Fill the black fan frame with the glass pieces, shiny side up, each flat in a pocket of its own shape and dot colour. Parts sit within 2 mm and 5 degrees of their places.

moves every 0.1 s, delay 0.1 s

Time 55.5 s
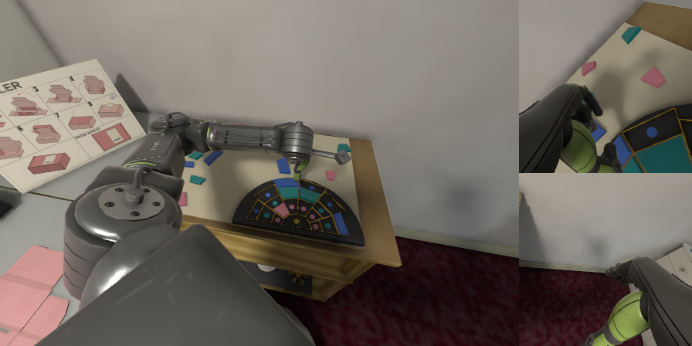C550 R625574283499600499569501572096t515488623i521606624m504606625r487607622l472604602e623566203 L531621357499600500470500405026t516482607i516424607m506457574r490460565l479461559e448579343 E544549

L479498563501490499500e487491499
L479500563501490500500e493493500
L481504559501491500500
L483508554501492500500
L486512544501493500500
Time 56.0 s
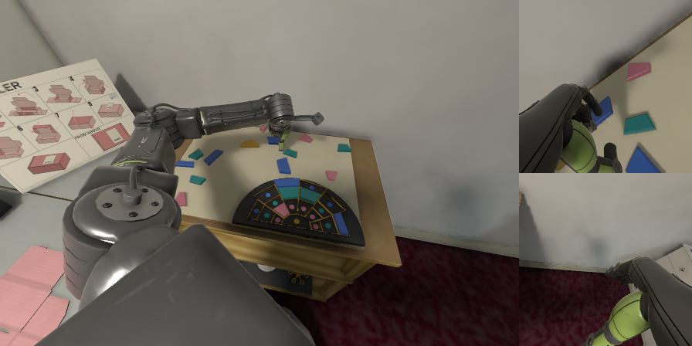C550 R625574283499600499569501572096t515488623i521606624m504606625r487607622l472604602e623566202 L518623394499600500489500401026t516482607i516424607m506457574r490460566l479461559e443575343 E544549

L489515533501494500500
L493515521501496500500
L497513512
L499507504
hold
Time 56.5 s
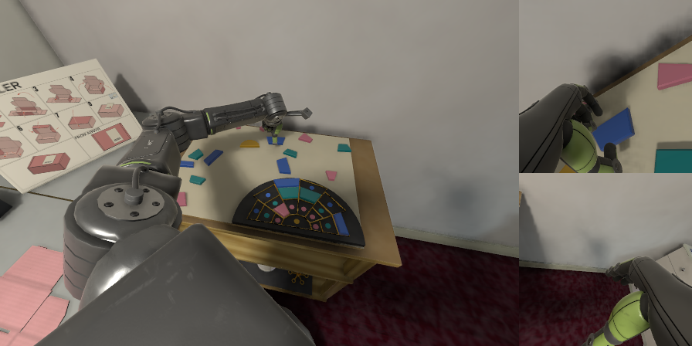C550 R625574283499600499569501572096t515488623i521606624m504606625r487607622l472604602e623566202 L515630405499600500495500400026t516482607i516424607m506457574r490460566l479461559e445577343 E544549

hold
hold
hold
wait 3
L501504499
L502509499
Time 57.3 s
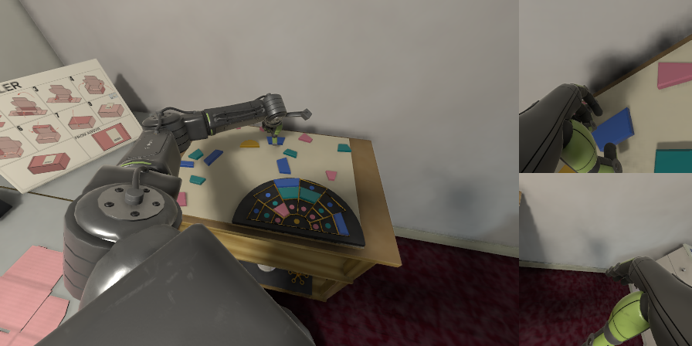C550 R625574283499600499569501572096t515488623i521606624m504606625r487607622l472604602e623566202 L515631405499600500495500400026t516482607i516424607m506457574r490460566l479461559e446578343 E544549

L501509499
L500506499
L500503499
L500501499t501495500i501505500
hold
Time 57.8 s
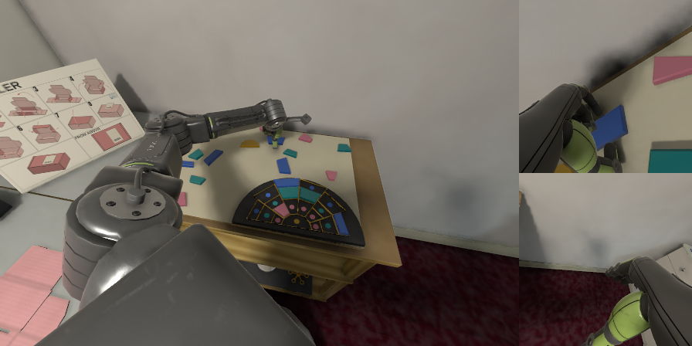C550 R625574283499600499569501572096t515488623i521606624m504606625r487607622l472604602e623566202 L515634405499600500495500400025t517481607i516425607m506457574r490460566l479461559e446579342 E544549

Lt500496500i500505500
Lt499502500i500501500
Lt499500499i500503499m500500499
Lt500496498i501506498m500500497r500500497l500500497
Lt501493498i501507497l501500497
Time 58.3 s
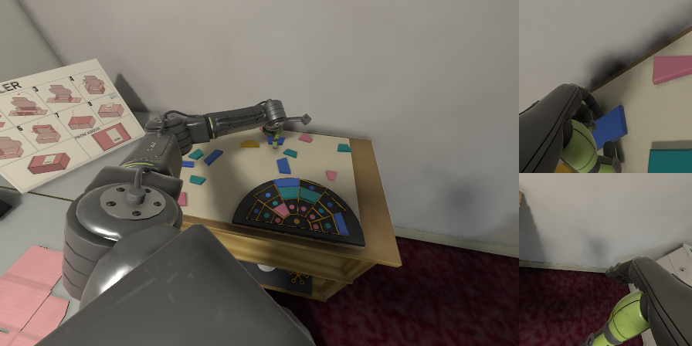C550 R625574283499600499569501572096t515488623i521606624m504606625r487607622l472604602e623566202 L515634405499600500495500400021t516479606i517430607m506457573r490460565l479461559e446579342 E544549

L500497499m500500497r500500497
L500496499t501492498i501508498m500500497r500500497l501499498
L500492499m500500497l500500498
L500489498m500500497r500500497l500500498
L499484496m500500497r500500497l500500498
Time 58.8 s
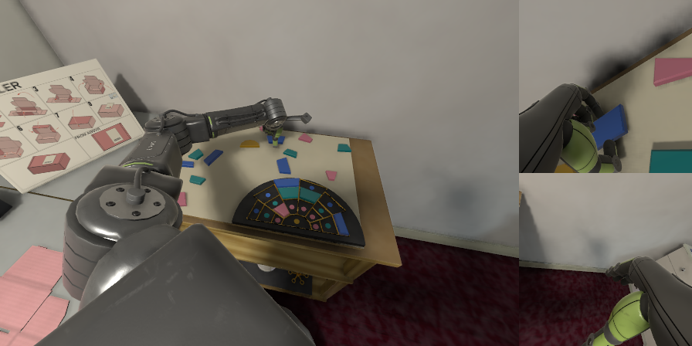C550 R625574283499600499569501572096t515488623i521606624m504606625r487607622l472604602e623566202 L515632405499600500495500400020t517478606i517430608m506457568r490460560l479460555e446578343 E544549

L499481492500498499500
L498480484500495499500m500500497r500499498l500499498
L496480473500493500500
L495483460500489501500e491494499
L493487449500486500500m500499498r499499499l500499499e494496499
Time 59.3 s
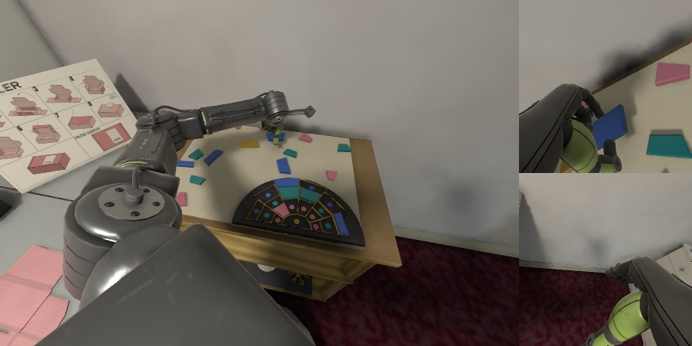C550 R625574283499600499569501572096t515488623i521606624m504606625r487607622l472604602e623566202 L514623393500600501506501400020t517478607i517430608m506456564r491459558l479459552e442576342 E544549

L492490441499483500500e497500499
L492493438499482500500
L492497442499484501500r500499499
L493499448499485501500
L495500452499487500500e513491506
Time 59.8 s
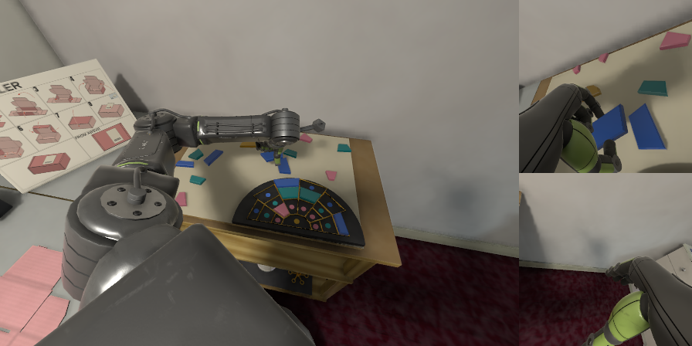C550 R625574283499600499569501572096t515488623i521606624m504606625r487607622l472604602e623566203 L510620363500600501535501406020t517478607i517430608m506455563r490458556l478458551e443578342 E544549

L496500457499488500500e515469512
L494499462499489501500e517461513
L494501463499489501500e522468510
L494505465499490501500e522479507
L495509470499492501500e520487505
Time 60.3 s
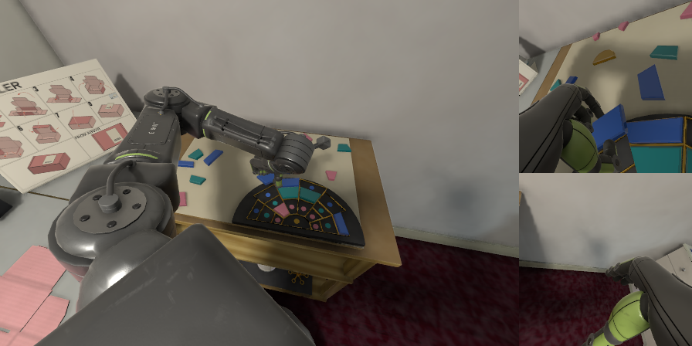C550 R625574283499600499569501572096t515488623i521606624m504606625r487607622l472604602e623566203 L508621343500600501553501415020t517478607i517430608m506455563r490458556l478458551e452563347 E544549

L497512479499494500500e517491503
L498510488499496500500e510495502
L499505495e505497501
hold
hold
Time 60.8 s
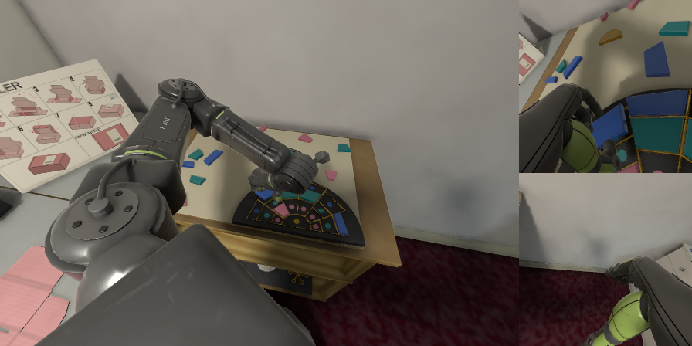C550 R625574283499600499569501572096t515488623i521606624m504606625r487607622l472604602e623566203 L507626337500600500558501419020t517478607i517430608m506455563r490458556l478458551e457561348 E544549

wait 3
L499499500
hold
hold
L498502499
L498505500
L499507500
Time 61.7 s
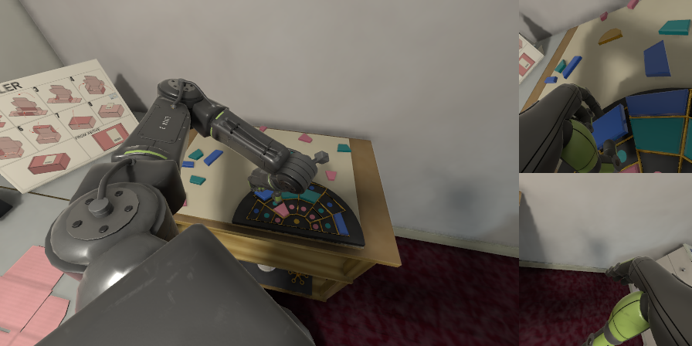C550 R625574283499600499569501572096t515488623i521606624m504606625r487607622l472604602e623566203 L507627337499600500558500419020t517478607i517430608m506455563r490458556l478458551e457561348 E544549

L499507500
L499505499
L500502499t500494499i501507498
Lt500498499i500502499
Lt500501500i500499500
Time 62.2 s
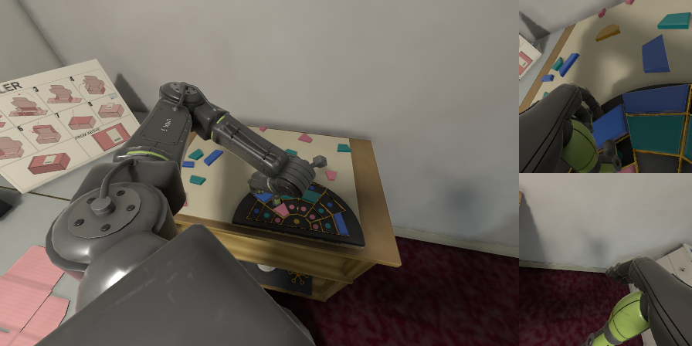C550 R625574283499600499569501572096t515488623i521606624m504606625r487607622l472604602e623566202 L507630337499600500558501419020t517478607i517430608m506455563r490458556l478458551e457563348 E544549

Lt500504500i500497500
Li500497500
Lt500502500
Lm500501503r500501502l500501501
L499495499t500499500
L500490499m500501504r500500503l500501503
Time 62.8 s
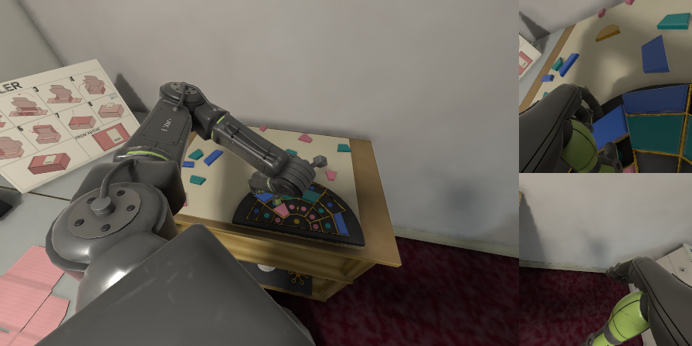C550 R625574283499600499569501572096t515488623i521606624m504606625r487607622l472604602e623566203 L507630337499600500558501419026t517481607i517426608m506456563r490458557l478459551e457563348 E544549

L502485500m500500505r500500504l501501504e503488501
L506483502500502500500t499500500m500500506r500500504l500501502e505481502
L515484506500507500500m500500506r500500504l500500502e512477502
Re500498500 L526487510500511501500i500499500r500500502l500500502e517479501
L539492515500516500500r500500502e524486500
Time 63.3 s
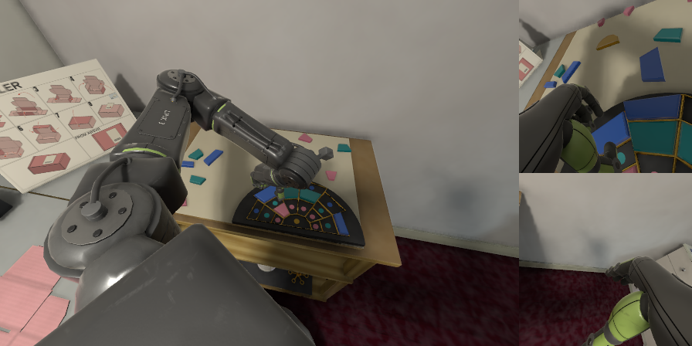C550 R625574283499600499569501572096t515488623i521606624m504606625r487607622l472604602e623566202 L512622340499600500553501415024t516481607i517426608m506457573r490459563l478460556e461554349 E544549

L549497519500521500500r500500502l500500502e524494500
L557499522500525500500m500500501e527494499
L561501524500526499500r500501501e530497497
L560504524501525499500r500501501l501500501e527503497
L554509522501524499500e523509497
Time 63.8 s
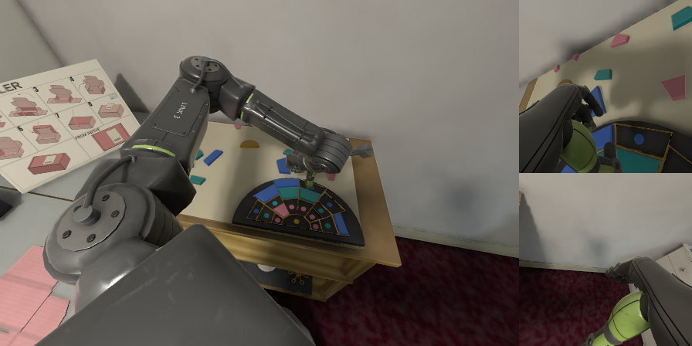C550 R625574283499600499569501572096t515488623i521606624m504606625r487607622l472604602e623566202 L540621352499600500514500401025t516481607i517425608m506457574r490459565l478460558e476551348 E544549

L544513517500520499500
L535515513500515499500l500501501
L522516509500510499500
L512513505501506499500
L504508502
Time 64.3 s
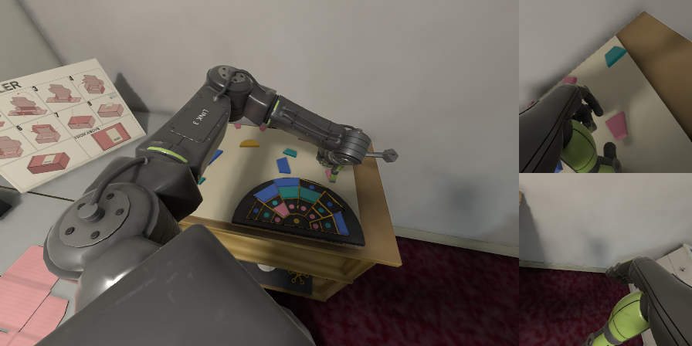C550 R625574283499600499569501572096t515488623i521606624m504606625r487607622l472604602e622565202 L560628360498600500485500401025t516481607i517425608m506457574r490460566l478461560e484556346 E544549

hold
L499500499500500499500
hold
hold
L500503499
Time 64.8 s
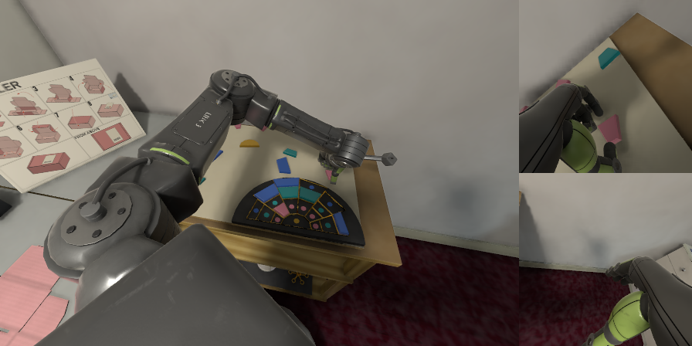C550 R625573283499600499569501572096t515488623i521606624m504606625r487607622l472604602e623565202 L560630360499600501483501401025t516481607i517425608m506457574r490460566l478461560e484556347 E544549

L500507499
L500508499500499500500
L499506500
L499503500
L499501500t500496500i500505500
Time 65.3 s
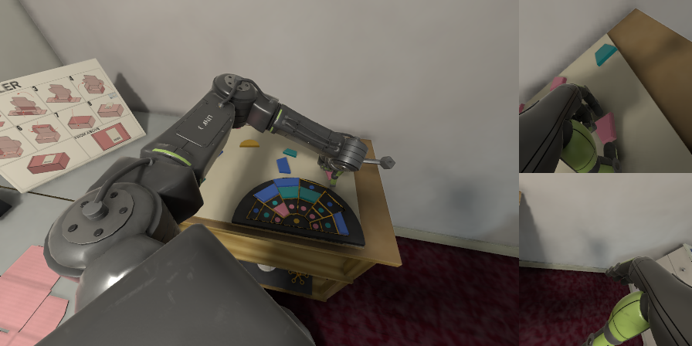C550 R625574283499600499569501572096t515488623i521606624m504606625r487607622l472604602e622565202 L561633360499600501484501401025t516481607i517425608m506457574r490460566l478461560e485558346 E544549

hold
Lt501496500i501505500
Li501505500
Lt500501499i500503499m500500499
Lt500498498i501505497m500500497r500500497l501499498
Lt500494498i501507497
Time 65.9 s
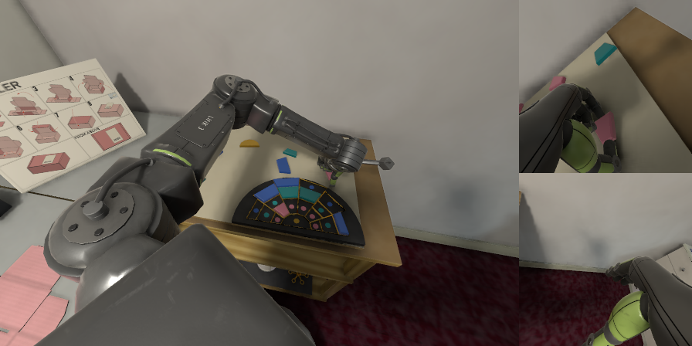C550 R625574283499600499569501572096t515488623i521606624m504606625r487607622l472604602e623565202 L561633360499600501484501401020t517479607i517431608m506457574r490460566l478461560e485559346 E544549

L499498499m500500497r500500497l501500497
L499496499t500492498i501508498m500500497r500500497l500500498
L499493500i501509497m500500497r500500497l500500498
L499490500m500500497r500500497l500500498
L499485498500501499500m500500497r500500497l501499498
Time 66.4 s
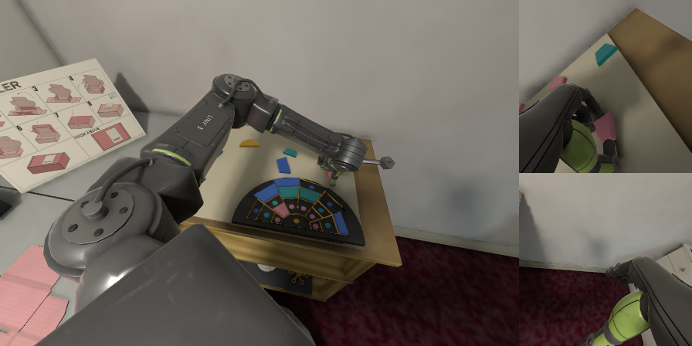C550 R625574283499600499569501572096t515488623i521606624m504606625r487607622l472604602e623565202 L561632360499600501484501401018t517477607i517431608m506457569r490460561l479460556e485558346 E544549

L497481494500503500500e495488502
L492480487500507500500m500500497r500499498l500499498e491486502
L488481480500511500500
L482484471500516500500
L478487463500521500500m500499498r499499498l500499498
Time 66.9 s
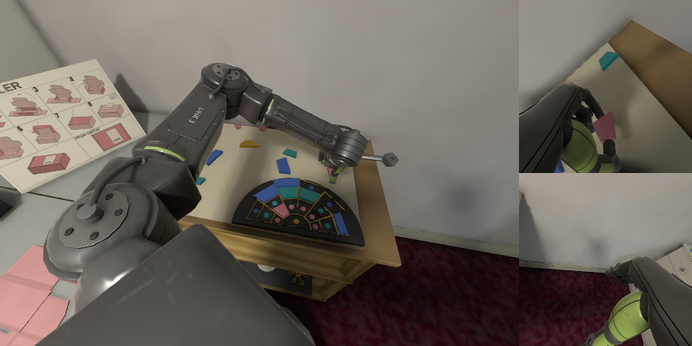C550 R625574283499600499569501572096t515488623i521606624m504606625r487607622l472604602e622566202 L557623353500600501472501404018t517477607i517431608m506457564r491459558l479459553e477552348 E544549

L474491457500524500500e471493503
L473494454499526500500e472495501
L474497456499525500500m500499500r500498499e475497500
L476500459499523501500
L481502467500519500500
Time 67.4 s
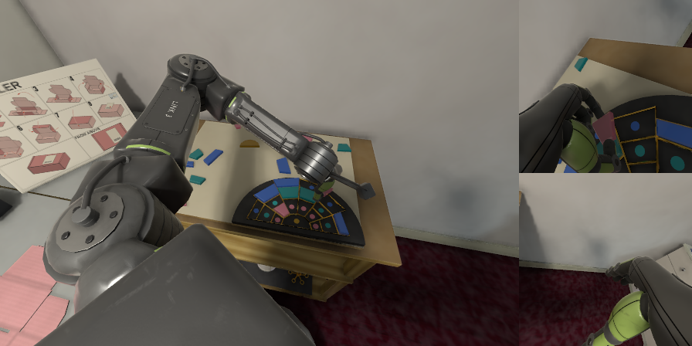C550 R625574283499600499569501572096t515488623i521606624m504606625r487607622l472604602e623566202 L544620330500600501432501426019t517477607i517431608m506455563r490457556l478458551e463550349 E544549

L485508474499515500500
L490511483499509500500
L494512489500505500500
L497507495
L499502498500501500500
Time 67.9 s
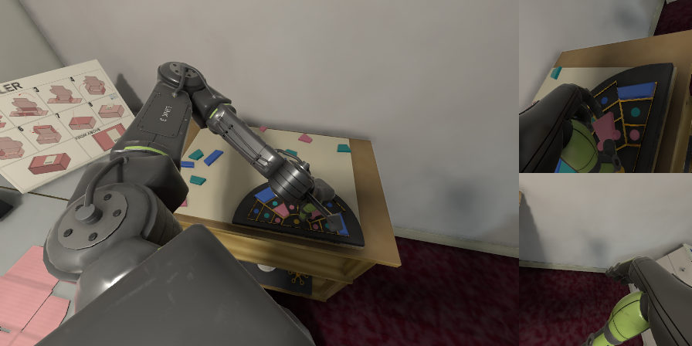C550 R625574283499600499569501572096t515488623i521606624m504606625r487607622l472604602e623566202 L539625320500600501419500441019t517477607i517431608m506455563r490457555l478458551e459554349 E544549

hold
hold
L499502500
L499505501
L499507500
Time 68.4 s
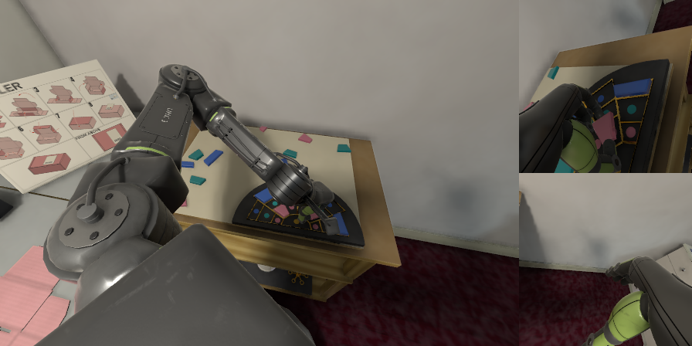C550 R625574283499600499569501572096t515488623i521606624m504606625r487607622l472604602e623566202 L538627320500600501419500442019t517477607i517431608m506455563r490457555l478458551e459555349 E544549

L499507500
L499505500
L499503500501500500500t500494498i501507498
Lt500498499i500502499e504498500
Lt500501500i500499500
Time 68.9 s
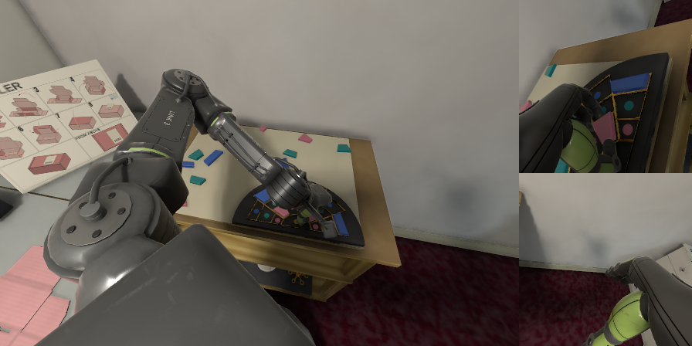C550 R625574283499600499569501572096t515488623i521606624m504606625r487607622l472604602e623566202 L538630320500600502419501442019t517477607i517431608m506455563r490457555l478458551e459557349 E544549

Lt500504500i500497500
Li500497500
hold
L500498499t500499500i500498500m500501503r500501502l500501501
L500494499t500499500m500501507r500502506l501503503
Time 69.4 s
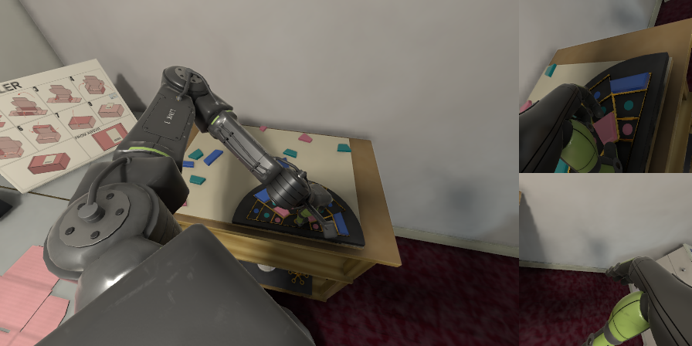C550 R625574283499600499569501572096t515488623i521606624m504606625r487607622l472604602e623566202 L538630320500600502419501442025t517481607i517427608m506455564r490457556l478458551e460555349 E544549

L499490500m500502507r500501504l500501504
L498486502500501500500m500500506r500503504l500501503
L497483505500502500500t499502500i499498500m500500504r500501505l500499504
L495483514500504500500m500500503
L492486524500507500500r500499503
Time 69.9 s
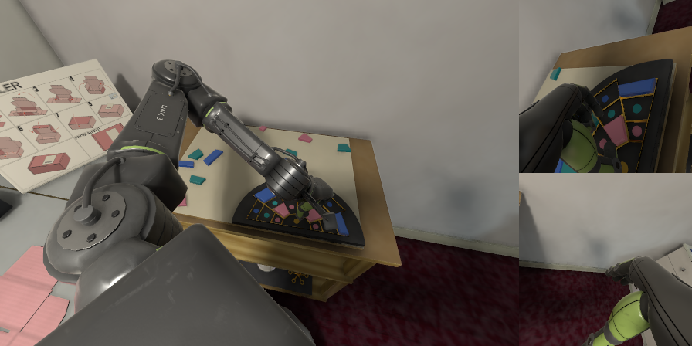C550 R625574283499600499569501572096t515488623i521606624m504606625r487607622l472604602e623566202 L537623322500600502417501444025t516481607i516425608m506456573r490460563l478460557e457552349 E544549

L488492537500510500500r500500502l500500501
L484497547500512500500e454493488
L481499555499514500500l500501501
L481500558500515500500
L482504556500515500500e481506492
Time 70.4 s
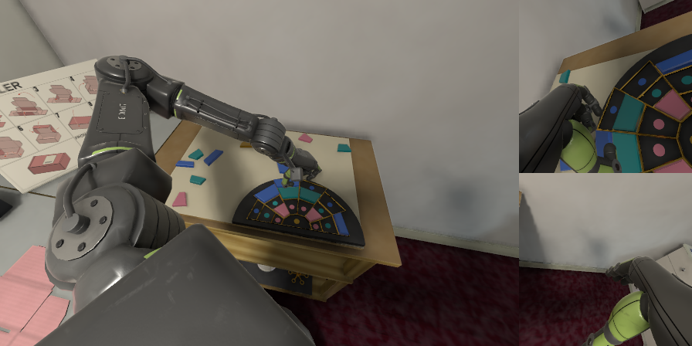C550 R625574283499600499569501572096t515488623i521606624m504606625r487607622l472604602e623566202 L529621346499600500407499462026t516482607i516424608m506457574r490460566l478460558e436549343 E544549

L483509551500514500500l501500501
L486512542501512500500
L490514532501509499500
L493514519501506500500
L496512510501504500500
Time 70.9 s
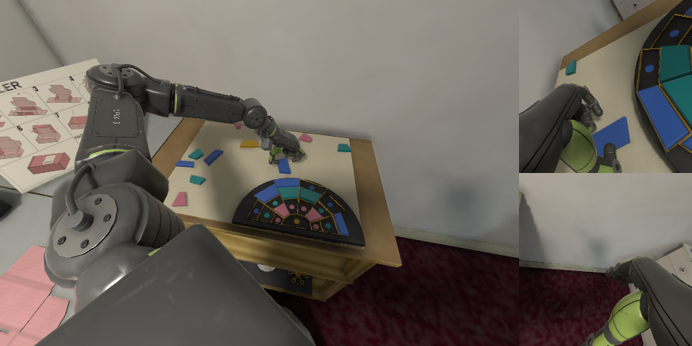C550 R625574283499600499569501572096t515488623i521606624m504606625r487607622l472604602e623566202 L521627369500600500402500482026t516482607i516424608m506457574r490460566l479460559e431551341 E544549

L498506504l500501500
L499502500
hold
hold
hold
hold
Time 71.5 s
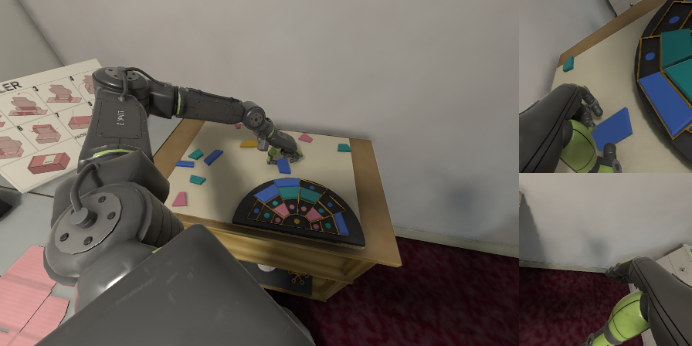C550 R625574283499600499569501572096t515488623i521606624m504606625r487607622l472604602e623566202 L521630371500600501401500484026t516482607i516424608m506457574r490460566l479461560e432553342 E544549

hold
L500498498
hold
L500498499
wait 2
L500504499
L501509500
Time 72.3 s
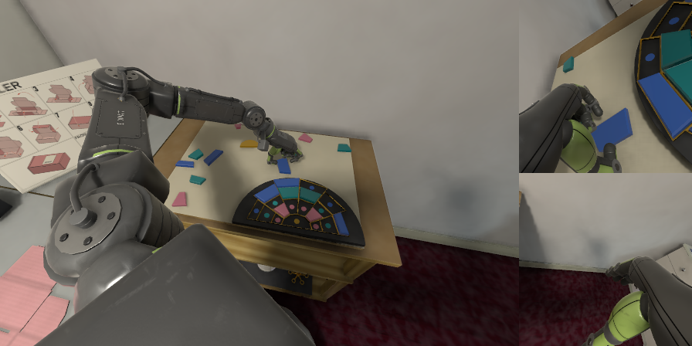C550 R625574283499600499569501572096t515488623i521606624m504606625r487607622l472604602e623566202 L521630371500600501401500485026t516482607i516424608m506457574r490460566l479461560e433553342 E544549

L501510500
L500507499
hold
L500500499500500500500t501495500i501505500
hold
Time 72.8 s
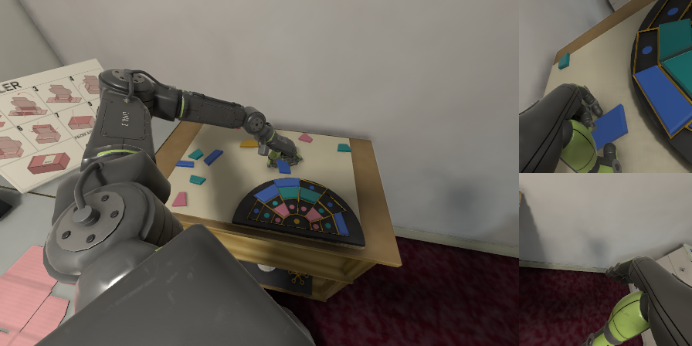C550 R625574283499600499569501572096t515488623i521606624m504606625r487607622l472604602e623566202 L521634371500600501401500484025t516481607i516426608m506457574r490460566l479461560e434554342 E544549

Li501505500
Lt500502500i500501500
Lt500500499i500503498r500500499
Lt500496498i501506497m500500497r500500497l500500498
Lt500493498i501507497l501500497
L500498499m500500497r500500497
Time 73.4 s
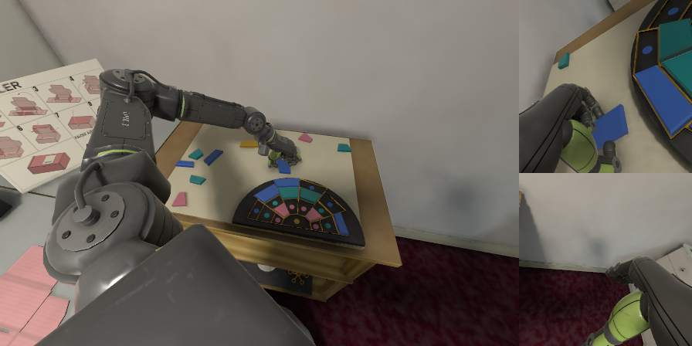C550 R625574283499600499569501572096t515488623i521606624m504606625r487607622l472604602e623566202 L521634371500600501401500484020t517479606i517430607m506457572r490460564l479461558e434554342 E544549

L500496499t501492498i501508498m500500497r500500497l501499497
L500492499m500500497r500500497
L500489498m500500497r500500497l500500498
L501485497500499500500m500500497r500500497l500500498
L504481494500498500500
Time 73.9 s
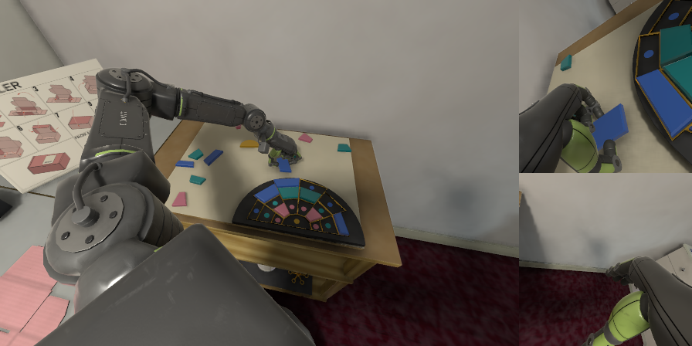C550 R625574283499600499569501572096t515488623i521606624m504606625r487607622l472604602e623566202 L521631371500600501401500484020t517478607i517430608m506457567r490460560l479461554e433554342 E544549

L509480487500496500500t500493498m500500497r500499498l500499498
L515480479500494500500e504488501
L522483469500491500500
L529486460500488500500m500499499r499499499l500499499
L533490454500485500500e527501510
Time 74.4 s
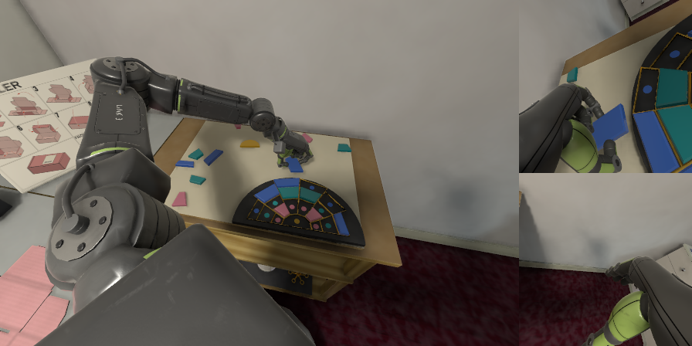C550 R625574283499600499569501572096t515488623i521606624m504606625r487607622l472604602e623566202 L531621358500600501404500471020t517478607i517430608m506456564r490459557l479459552e437548343 E544549

Re500500500 L536493452500484500500
L535496454500485499500m500499499r500499499l500499499
L531499458500486499500e548502509
L526501466500488499500e545502506
L520507473500491500500e540506503
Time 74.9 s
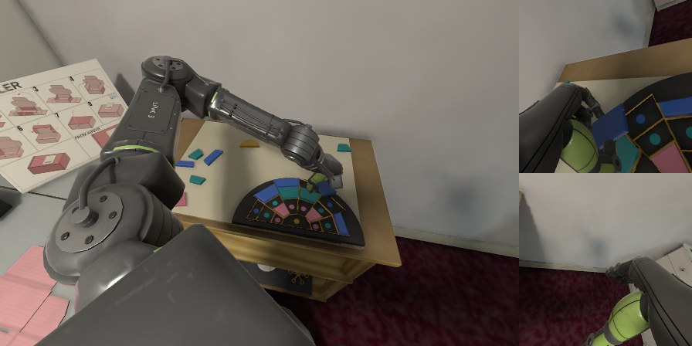C550 R625574283499600499569501572096t515488623i521606624m504606625r487607622l472604602e623566202 L549621336500600501415501447021t517478607i517430608m506455562r490458556l478458551e459551349 E544549

L512511481499494500500e528507501
L507511489
L502507496500498500500
L499502499
hold
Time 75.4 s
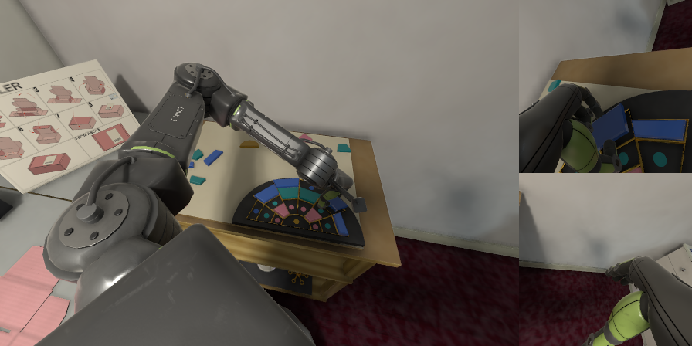C550 R625574283499600499569501572096t515488623i521606624m504606625r487607622l472604602e623566202 L553626330500600501419501441021t517478607i517430608m506455562r490458556l478458551e467554349 E544549

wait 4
L499499500
hold
L499499500
hold
hold
L499502499
L499505499500501501500
L499507499t499493497r500499500
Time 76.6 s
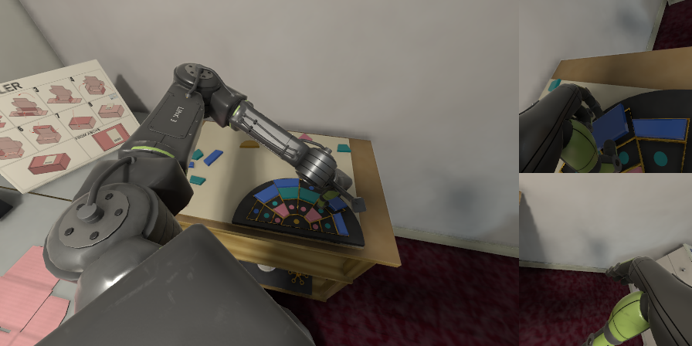C550 R625574283499600499569501572096t515488623i521606624m504606625r487607622l472604602e623566202 L553626330500600501419501441021t517478607i517430608m506455562r490458556l478458551e467554349 E544549

L499507500
L499505500
L500503499t500495498i501507498
L500501499t500498499i500502499
Lt500501500i500499500
